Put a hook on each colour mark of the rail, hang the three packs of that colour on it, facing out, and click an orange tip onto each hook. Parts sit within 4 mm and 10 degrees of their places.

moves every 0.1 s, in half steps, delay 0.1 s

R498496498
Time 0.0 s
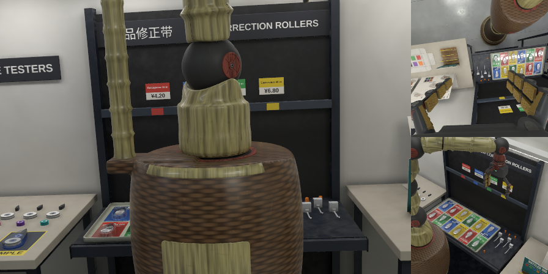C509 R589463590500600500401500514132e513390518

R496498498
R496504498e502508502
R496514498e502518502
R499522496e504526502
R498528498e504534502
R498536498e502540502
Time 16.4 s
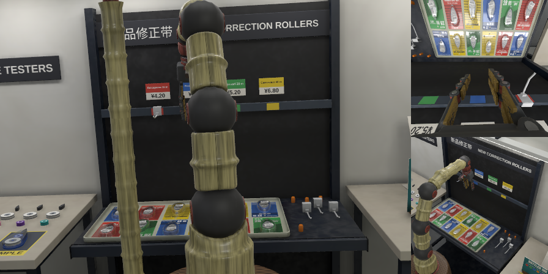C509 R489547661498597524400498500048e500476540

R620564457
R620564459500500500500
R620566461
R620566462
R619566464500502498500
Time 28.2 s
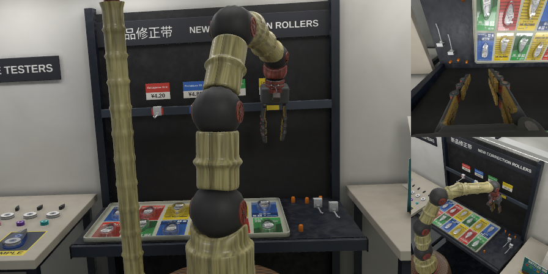C509 R558569656498597525400498502048e518480544

R601592482500504496500
R595594484
R584590486500502496500
R574586489
R557574493500502496500
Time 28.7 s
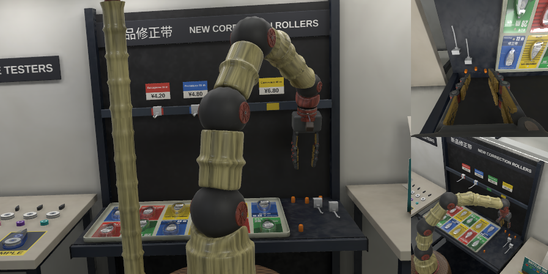C509 R583593652500597525400499504048e530487552

R539562497
R522544501500502498500
R510530503
R504518502
R500508500
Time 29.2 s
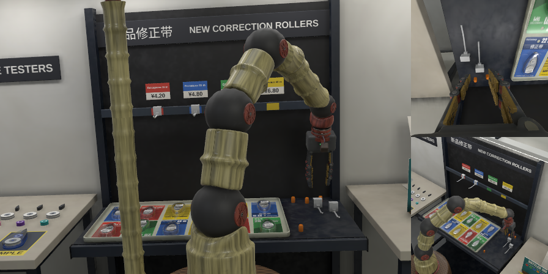C509 R593609652501597525400499505048e538493558

hold
R498498498
hold
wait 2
R496496500
R494496499
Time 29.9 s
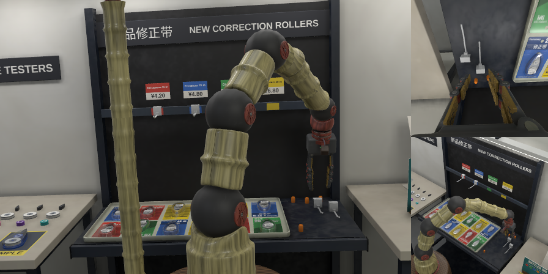C509 R593611652501597525400500505048e538494558

R494496499
hold
R496496500
hold
hold
R498506504
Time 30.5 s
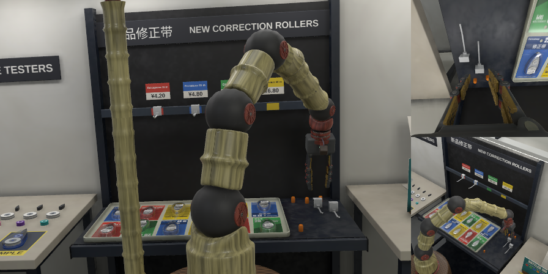C509 R593610652501597525400500505048e538493558

R499520510
R498536514
R498544514
R497540508
R498530502502500498500
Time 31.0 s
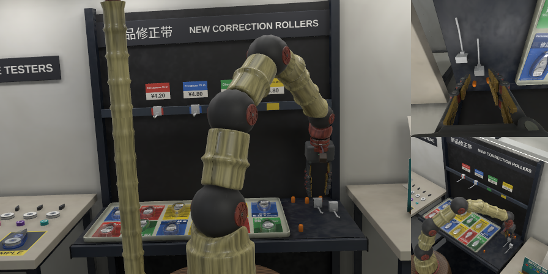C509 R593619655501597525400500505048e540497562

R498516498
R499508496502500500474
R498502498
R498498500500500500500
R498496500
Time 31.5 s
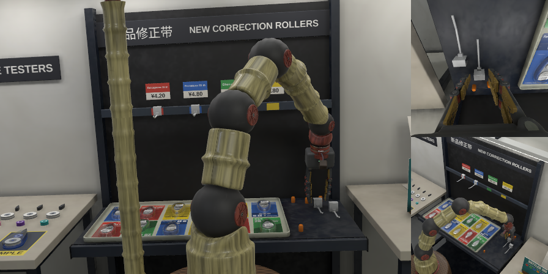C509 R593623655501597526400500505048e541499564

hold
hold
hold
hold
hold
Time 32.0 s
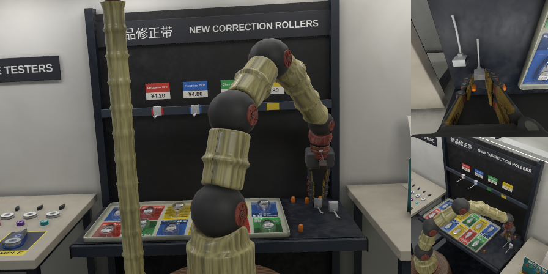C509 R593623655501597526400500505029e541499564

hold
hold
R498484498
R496466498
R488434497
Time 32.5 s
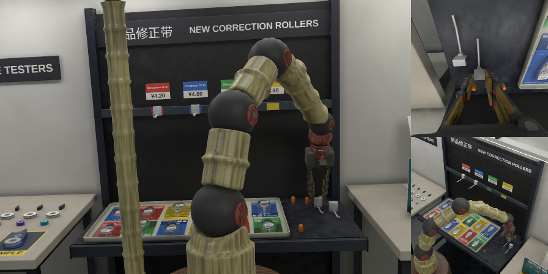C509 R593622655501597526400500505029e541499564

R478406495500498500500
R462382499500498502500
R445372503500498502500
R430372509500498502500
R422372512500496502500
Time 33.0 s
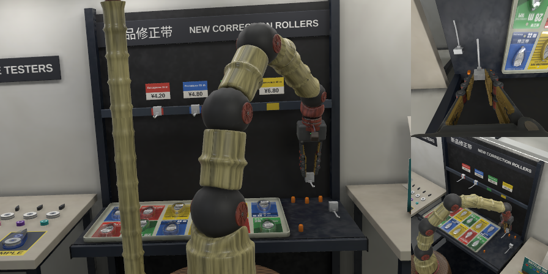C509 R584596656501596527400500504029e533489555

R417376516
R415378516
R411380519498498502500
R411382521
R408384523
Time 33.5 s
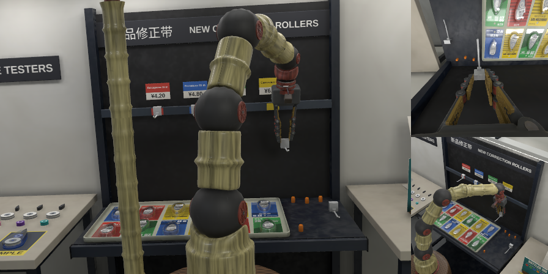C509 R563565660500597526400499502029e521481547

R408386523
R406388525
R404390526500502500500
R407398531
R413408534500502500500
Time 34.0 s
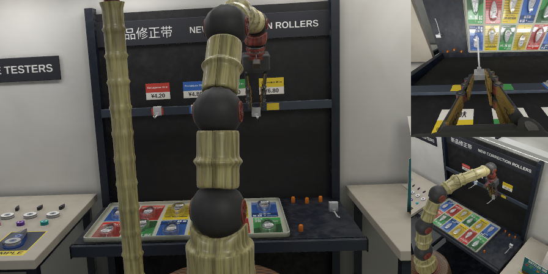C509 R539537667501597525400500503029e513478547

R425430535502502500500
R439452537502502500500
R458478533
R476498529502502500500
R492510519
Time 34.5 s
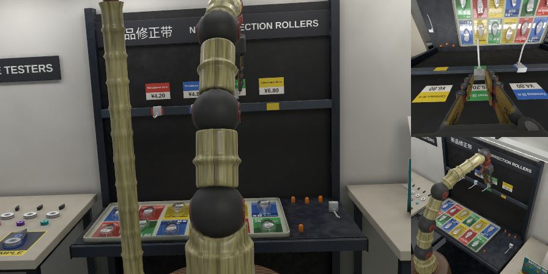C509 R523525676502597525400500505029e509480555

R501508510
R502502502
hold
hold
hold
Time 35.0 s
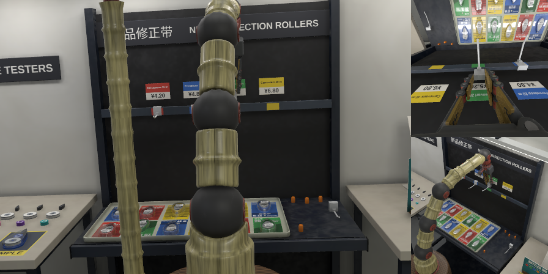C509 R522527678502597526400500505029e508481557

hold
hold
R506498497
R507498495
hold
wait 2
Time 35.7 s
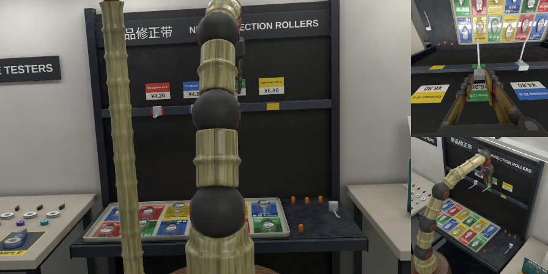C509 R522527678502597526400500505029e509481557

R504502499
R506508499498500502500
R504514499
R502514498
R500516496
R501518494
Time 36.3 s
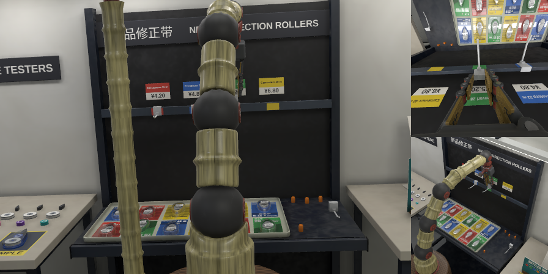C509 R523530679501597525400500505029e509482558

R502522496
R502520498
R502514498
R502506498500500500513
R500500496
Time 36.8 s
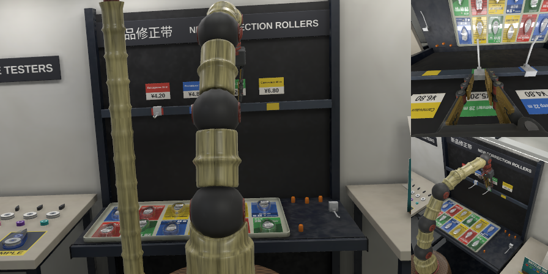C509 R523535678501597525400500505029e509482557

hold
hold
hold
hold
hold
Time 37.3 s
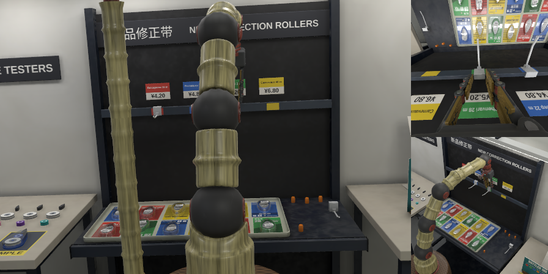C509 R523536678501597525400500505037e509481557

hold
R502494496500500500506
R503482492
R504470482
R516474466
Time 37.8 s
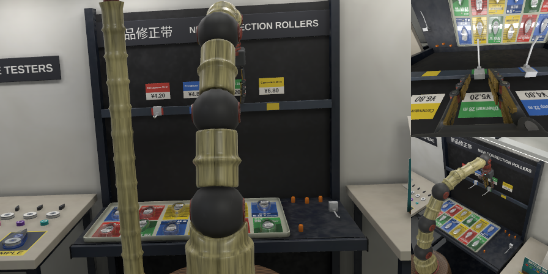C509 R523535678501597525400500505048e509481557

R533492448500498502500
R561524435500496502500
R583550432
R597574431
R603582436498498500500
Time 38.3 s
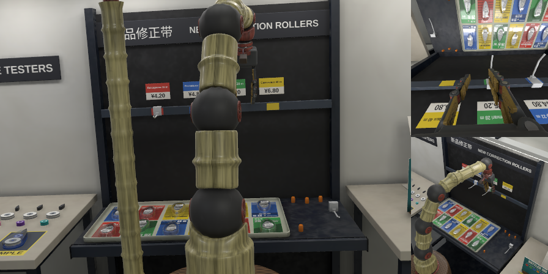C509 R534537666500597525400499504048e511477545

R604586438498498500500
R604588442500498500500
R604590444
R603592448
R603592452500502498500
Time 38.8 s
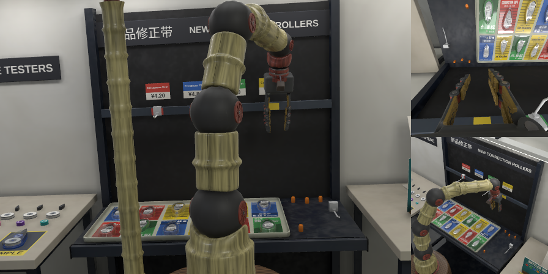C509 R560560651498597526400498502048e517477539

R602594456
R602596460500502498500
R599600466500504496500
R594602475
R585598482
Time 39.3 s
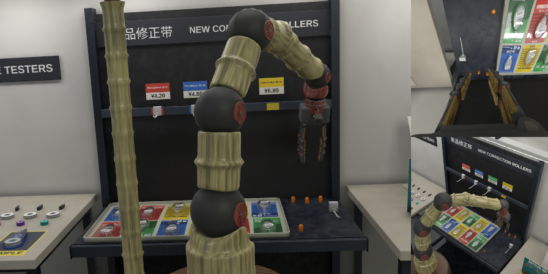C509 R587585640499597526400498503048e528482543

R567588492499502496500
R550572502
R527552507500502496500
R513536510
R503520506
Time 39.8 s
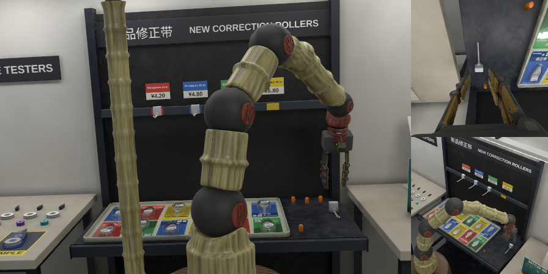C509 R603607639501597525400500505048e540491551

R501508504
R500500502
R498498500500500500500
hold
R498496500
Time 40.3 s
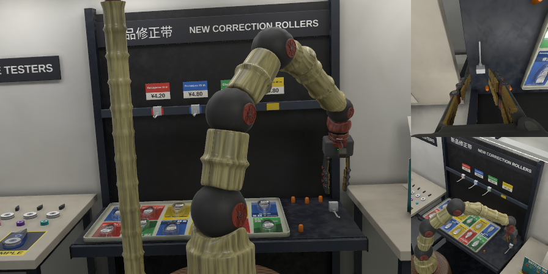C509 R604611640502597526400500505048e542493553

hold
hold
R496496500
R494496499
R494494499
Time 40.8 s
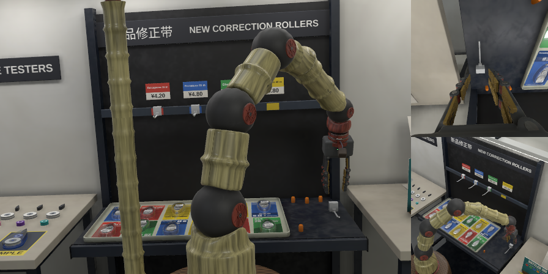C509 R604611640501597526400500505048e542493553

hold
hold
hold
R497512506
R497526512
R497542512
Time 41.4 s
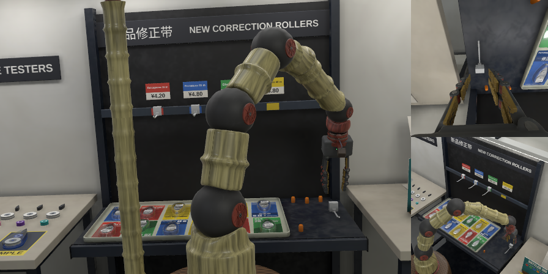C509 R604611641501597526400500505048e542493553

R499544510
R498538504
R498526502
R496514500
R496506498500500500474
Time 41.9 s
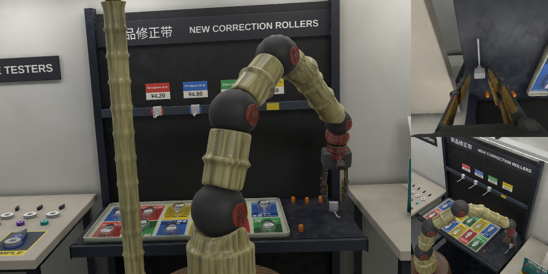C509 R604622643501597525400500505048e545497558

R498500498
hold
hold
hold
hold
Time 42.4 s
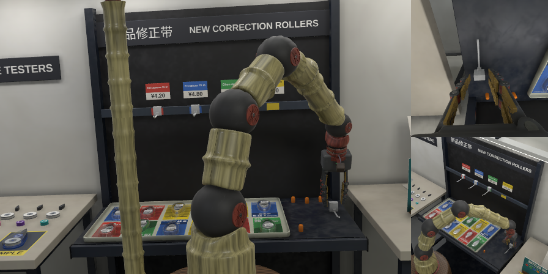C509 R604623643501597525400500505047e545498558

hold
hold
hold
hold
R498494498
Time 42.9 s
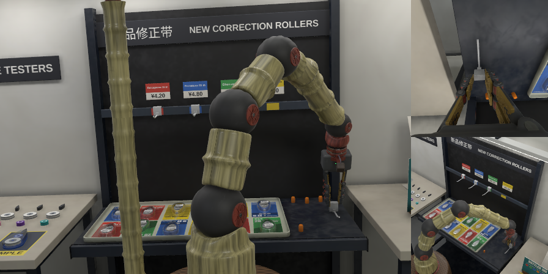C509 R604623643501597525400500505029e545498558

R498482498
R496462498
R492430499502500500500
R484404498
R471384504502498502500
